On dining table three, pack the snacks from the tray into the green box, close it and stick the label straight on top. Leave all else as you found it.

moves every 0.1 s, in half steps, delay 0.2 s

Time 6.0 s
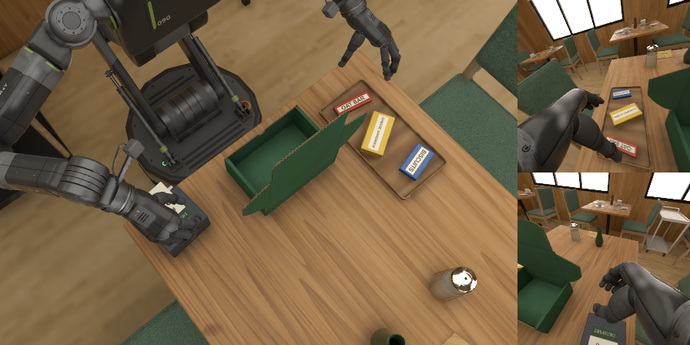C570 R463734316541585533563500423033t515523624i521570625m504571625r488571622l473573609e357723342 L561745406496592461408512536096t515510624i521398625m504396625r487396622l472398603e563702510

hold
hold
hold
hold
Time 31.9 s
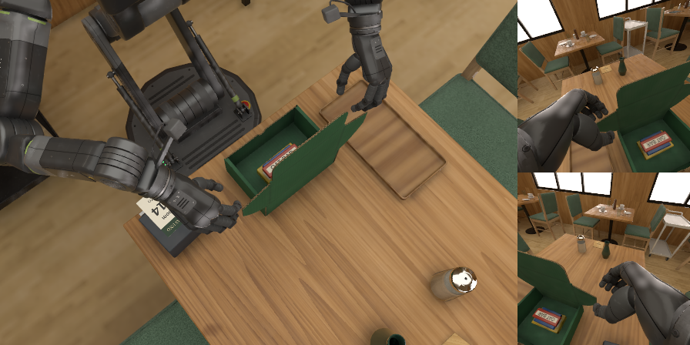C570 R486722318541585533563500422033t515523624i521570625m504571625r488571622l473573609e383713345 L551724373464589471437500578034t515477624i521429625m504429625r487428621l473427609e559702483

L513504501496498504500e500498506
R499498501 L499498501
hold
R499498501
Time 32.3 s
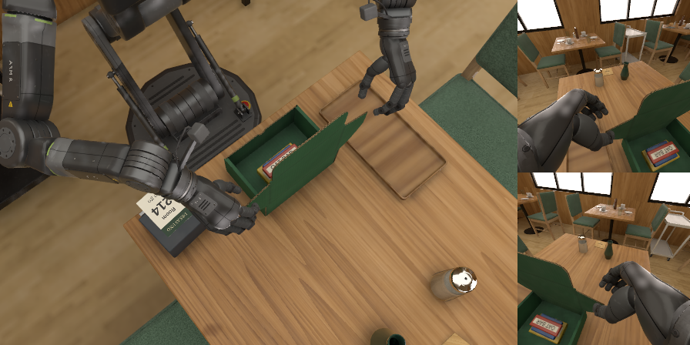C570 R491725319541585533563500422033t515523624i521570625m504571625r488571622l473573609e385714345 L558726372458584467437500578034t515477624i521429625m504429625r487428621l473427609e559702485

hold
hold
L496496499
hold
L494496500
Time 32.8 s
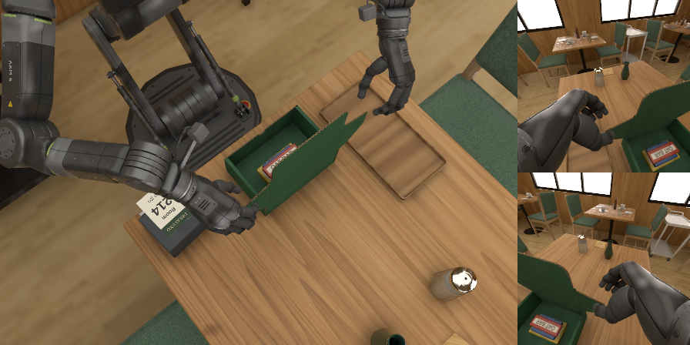C570 R491725319541585533563500422033t515523624i521570625m504571625r488571622l473573609e386714345 L558726372459585466437500577034t515477624i521429625m504429625r487428621l473427609e559702485

hold
hold
hold
R505512507t500504500i500496500m500497500r500496500l500496500 L491512495t500496500i500504500m500504500r500503500l500505500
R511526512t500505500i500495500m500496500r500495500l500495500 L485526489t500495500i500505500m500505500r500504500
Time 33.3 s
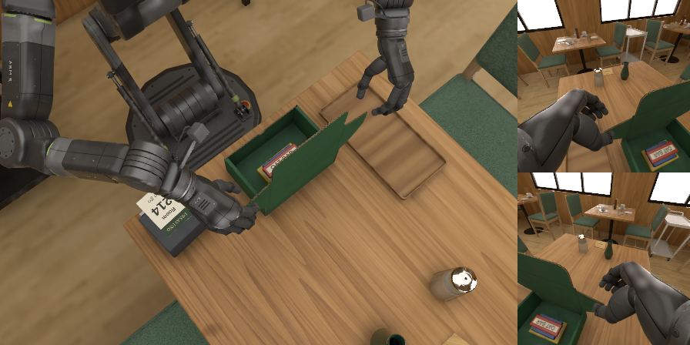C570 R491725319542585533563500422033t515523624i521570625m504571625r488571622l473573609e386714345 L557725372459585466437500578034t515477624i521429625m504429625r487428621l473427609e559702485

R518538519t500505500i500495500m500496500r500495500l500495500 L478538486t500495500i500506500m500505500r500504500l500505500
R519540517t500505500i500495500m500496500r500495500l500495500 L478540486t500495500i500506500m500505500r500504500l500505500
R518538516t500504500i500495500m500496500r500495500l500495500 L478538486t500495500i500506500m500505500r500504500l500505500
R513530515t500504500i500495500m500496500r500495500l500495500 L481530488i500506500m500505500r500504500l500504500
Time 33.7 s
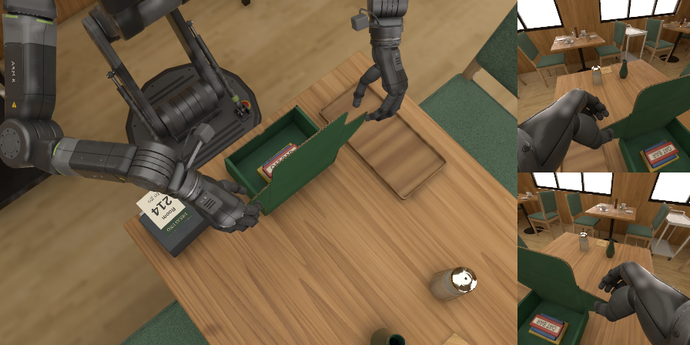C570 R494731321541585533563500422024t515528624i521565625m504567625r488566622l473568609e387716346 L554731370459585467437500578024t515473624i521435626m504434625r487432621l473432609e558704484

R508516510t500504500i500495500m500496500r500495500l500495500 L487518494t500496500i500506500m500505500r500504500l500504500
Rt500504500i500495500m500496500r500495500l500495500 Lt500495500i500506500m500505500r500504500l500504500
Rt500505500i500494500m500496500r500494500l500495500 Li500506500m500505500r500504500l500504500
R499498504500502500500t500505500i500494500m500496500r500494500l500495500 L497498503500498500500t500495500i500506500m500505500r500505500l500504500
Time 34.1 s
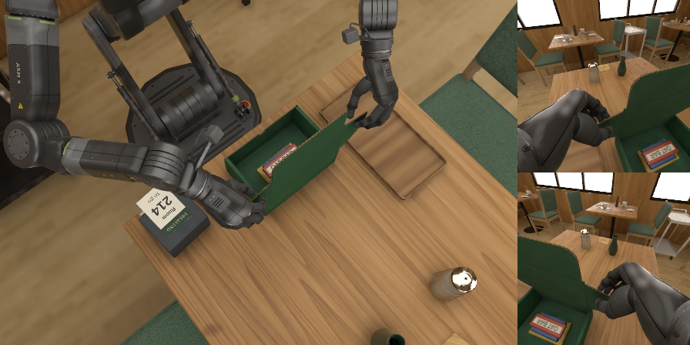C570 R496736323541585533563500422012t515533624i521559626m504562625r488559622l472561609e388720348 L551736368459585466437500577010t515467625i521443626m504441625r487438621l473438609e557707482

R496498507500512500500t500505500i500494500m500496500r500494500l500495500 L495498506500488500500t500495500m500505500r500505500l500504500
R492498512500526500500t500505500i500495500m500496501r500495500l500495500 L491498510500474500500t500495500m500505500r500505500l500504500
R489498515499538501500t500500499m500495500r500499500 L486498512500462500500t500499500i500504499m500501500r500506500l500505500
R490498518500544500500t500500499i500498499m500495500 L482498514500456500500t501491496i500508497m500502498r500509500l500508500
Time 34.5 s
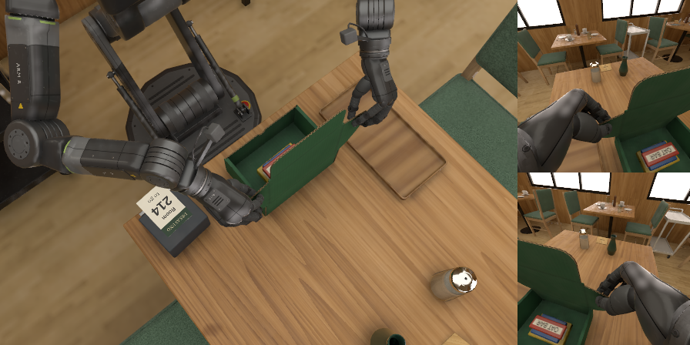C570 R496736323543585531559500419003t515537625i521553626m504557625r487554622l472556609e388720348 L551736368460585465433500574001t515463625i521447626m504446626r487443621l473442609e556708482

R493498520500544500500t500507498i500496498m500499499r500497499l500497500 L482498511500456500500t502483493i499511496m500504497r500502499
R494498522500546500500t502516496i499493498m500499499r501496498l500496500 L481498509500454500500t503477490i499511495m500505497r501504498
R497498521500546500500t503524492i499490496m500497497r501494498e529520513 L479496508500454500500r501505498e490518472
R497498521500546500500t504524490i499488495m500495497r501493497 L478498507500454500500r501505498
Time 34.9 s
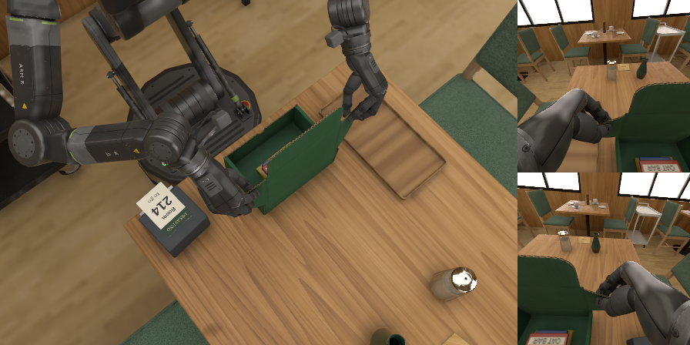C570 R494736326550585517534500406001t514537625i521550625m504554625r487555623l472552609e388724351 L549736370472585455415500552000t515463624i521450625m504447625r487446622l472450609e555711482

R498498523500546500500t504523491i499487495 L478496504500454500500i498511496
R500500524500546500500t504522491 L476498503500454500500r501506498
R503498527501546499500 L473498503499454501500i498512495r501505498
R504498528501544501500i497486494 L472498501499456501500
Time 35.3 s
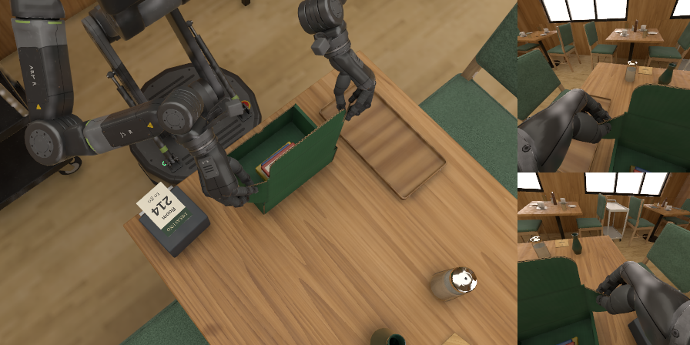C570 R494736329553585501503499400000t515540624i523551626m504554625r487555623l472549609e394728353 L546736371488585448403500524000t515461624i521449626m504447625r487446622l473451609e552715476

R510500533501540501500 L466498496500458500500
R516500539500534500500 L459500492500466500500e470512432
R515506549494522495500e541512521 L449504494496478496500t504480492i499515494
R510512555490510491500 L442510501488490492500
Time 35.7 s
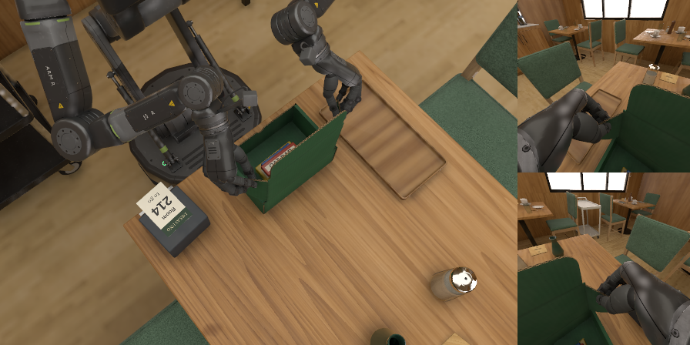C570 R495736334551585484472499404000t515541624i520554627m504553624r487551621l472549609e408732359 L541736371505584446400500492000t515460623i520447626m504448624r488449621l473451609e546720463

R496524558482500487500t502519492m501497499 L443522516482498487500t502482493i500517494
R486534557478498483500 L449532527479502481500
R479542553476496481500t499519492m500501501 L455540535478504480500t499482493m500500501
R477548549478496480500 L458546532475504480500t496482493i498519493m500501500
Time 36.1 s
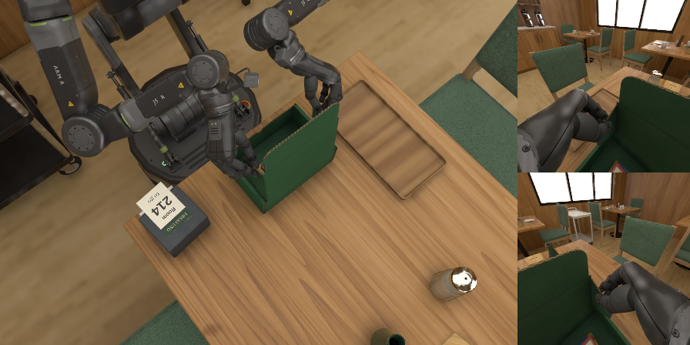C570 R494738341556579473465493407000t518541624i520557627m504550623r488548620l472549609e408735362 L534738373514579440401506486000t519460624i521444627m504451623r488451620l473451609e543723461

R478554542478494480500t497517493i500479492m500499499 L460552529475504480500
R481558539476494481500e442522526 L463556523475506480500
R485562535476494481500e450518525 L468560520478506480500t494481491e468544547
R489564533476494481500t494517493e459516525 L471564517478506480500e459550552
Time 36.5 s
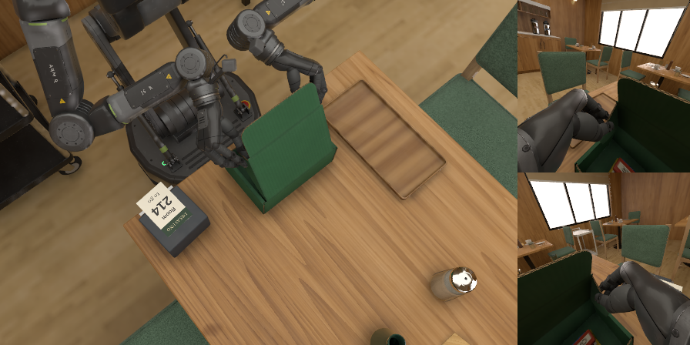C570 R488746349567562459463480409000t521541624i524558628m504550623r488548620l472549609e394743369 L527746381526562426404519482000t521462625i522445627m504452623r488451620l473451609e539732472

R493562529478494483500 L474564514479506481500e453550549
R497556524481494485500 L476556508482506484500e457540539
R504538517488494492500 L482540502490506491500e470526524
hold
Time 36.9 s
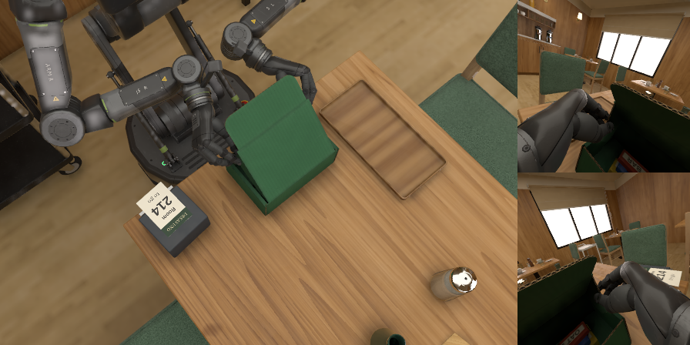C570 R485756353573546450459471414000t520540625i525558628m504550622r488548620l472549609e387745373 L524756385533545417407529478000t520462624i522445627m504452623r488451620l473451609e531741481

Lt494480492
hold
Rt493518492
R510504507
Rt496509497i497489497 Lt496489497i499509498
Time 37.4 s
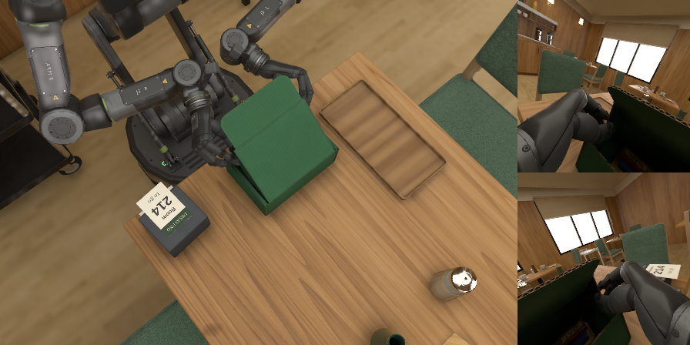C570 R484758354574543449458470414000t520540625i525558628m504550622r488548620l472549609e386746374 L524758386534542416407530478000t520463625i522445627m504452623r488451620l473451609e530743482

R509504508t501500500i501500500 L491504495t500500499i500499500e493506505
Rt500499500i500501500m500501500r500501500l500501500 Lt500501500m500499500r500499500l500499500e489510509
R507502507t500498500i501502500m500502500r500502500l500502500 L493502496t500502499i500499500m500498500r500498500l500498500
R504500504t498498499m500503500r500503500l500503500 Lt499502500i500497501m500497500r500497500l500497500e490506508
R504500504t498498499i501504500m500504500r500504500l500504500 L494502497t499502499i500494501m500496500r500496500l500496500
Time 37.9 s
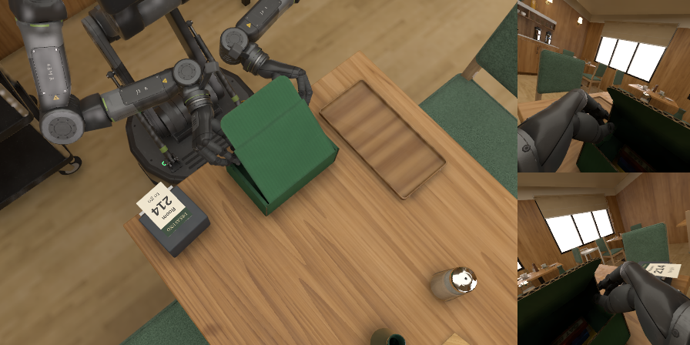C570 R485758355575544450460470414003t522538625i525561628m504550622r488549620l472550609e386746374 L523758386533543416407530479003t521465625i522443627m504451623r488450620l473450609e528744484

R503500503t496492499i500508497m500510501r500511501l500510500 L496502499t496508500i500493498m500489501r500491500l499486501
R502502504t494485499i498511496m500514502r500517501l500518500 L497500500t496512500i500486496m500487502r500485501l499483500
R493498507t495488500i496510494m500513503l500515500 L496496510t496508500i499486495m500486502l500486500
R475490515t497494500i496508495r500509501 L490490529t497503500i498489495r500491501l501492500
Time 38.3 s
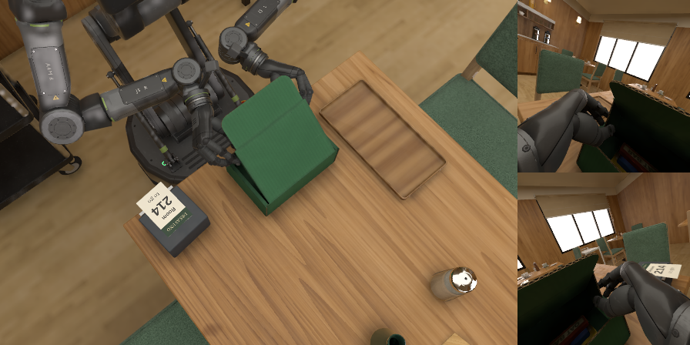C570 R485758355575544451461470413020t518530624i525570627m504560623r488560621l472560609e386746374 L522758386532543416407530480020t518472624i522433627m504441624r488441620l472438610e527744484

R456478519t499500501i496503498l501504500 L490480547i499498499m500495501l500496500
R443472518i499496501 L493472558i500505501l500498500e501498552
R442468510i500493503 L503468556i500508502e500496559
R449470497i501493502 L511470550i500506502
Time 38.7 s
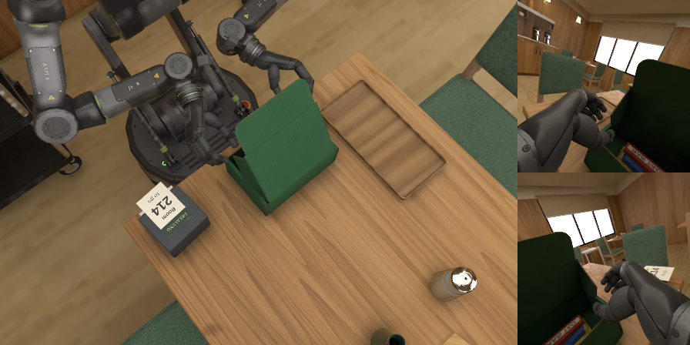C570 R478755359575545451461470413032t515524625i520575623m504568625r488568622l473570609e380745374 L520755393532544416407530481032t515475624i521425624m504432625r488432621l473429609e528744491

R464476492 L514476535
R483488492
R496496496 L506496503
hold
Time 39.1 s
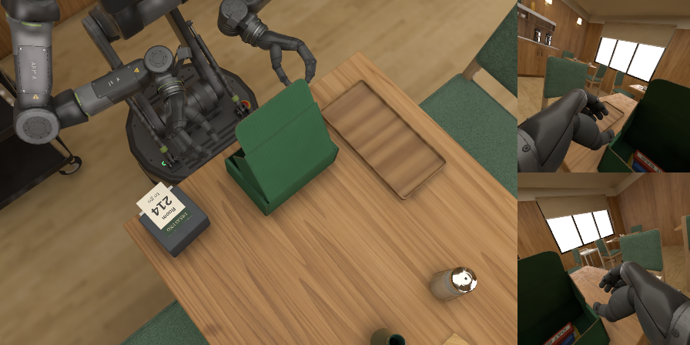C570 R470750359575545451461469413028t515525625i521569625m504568625r488568622l473571609e373742373 L522750401532544416407530481029t515475624i521431626m504432626r488432621l473429609e529742499

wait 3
R501500499
R503500497 L501502499
hold
hold
L501498499
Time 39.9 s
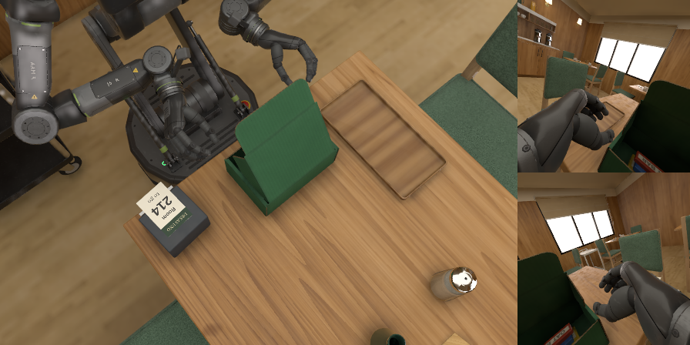C570 R470750358575544451461469413028t515525625i521569625m504568625r488568622l473571609e373742373 L523750401532544416407530480029t515475624i521431626m504432626r488432621l473429609e529742499

hold
R503498503499498501500t500498500i500502501m500503500r500502500l500502500 L506500497500502500500t500502500i500498500m500497500r500497500l500497500
R515484511490494508500e514498491 L526502489506510500500t500508500i500492500m500491500r500491500l500492500
R529466521484486515500i500501500r500502500e528498484 L557504476510522501500t500513500i500487500m500486500r500488500l500487500
R543448530476480521500e540496480 L590500457517534502500t500517500i500483500m500484500r500483500l500484500
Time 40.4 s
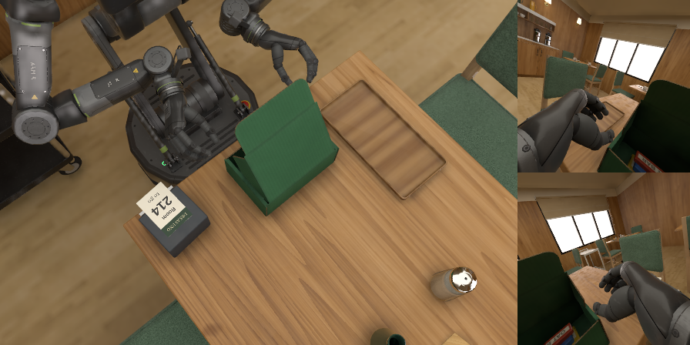C570 R471749359575545451463467413032t515524625i521570626m504570625r488570622l473572609e374742372 L524751400530545416406530483034t515477624i521429626m504429626r488428621l473426609e531741499

R549442536472476525500e546496479 L606496442521540503500t500518500i500482500m500483500r500483500l500486499
R550436540469476528500e550492478 L611486425521544503500t500518500i500483500m500482500r500481500l500488496
R549438541469476528500e554490479 L602484414521544503500t500517499i500486500m500482500r500483500l500487494
R549436541469474528500e557488476 L588482399523544502500t500514498i500490499m500486499r500486500l500489495
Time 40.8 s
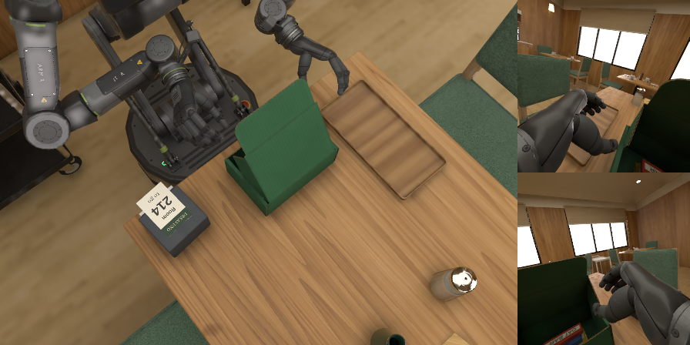C570 R479740365574548453480450416032t515523625i521570625m504571625r488571622l473572609e380742369 L539751391512554417405530506071t515496625i521410626m504411626r488410622l473409609e542730502

R550440540469474528500e560486476 L572486390523544502500i500492498
R553438537469474528500e564480474 L551488379521546503500l499497498
R554440533469474528500e567474474 L529494373521544503500m500499500
R559442527469474528500e568466470 L500504368521544503500
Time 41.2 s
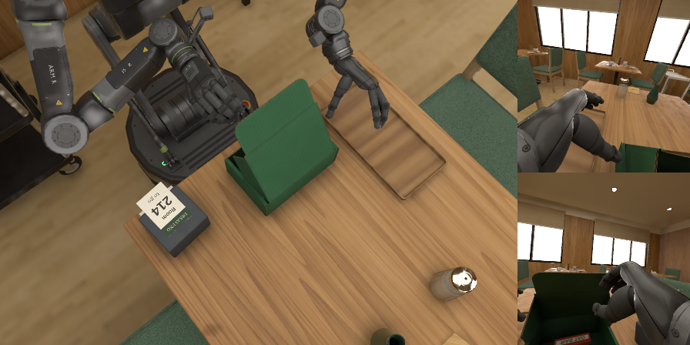C570 R490727374572553455508430429032t515523625i521570625m504571625r488571622l473572609e395739364 L555749369484567427412524542096t515512623i521395624m504394625r488393622l472397603e554713491

R562446521470476527500e568460470 L479512371521542500500
R556454510474480523500 L464516384518536500500
R547466505480484517500 L454520396517532499500
R528478501488488511500 L452532422513524498500
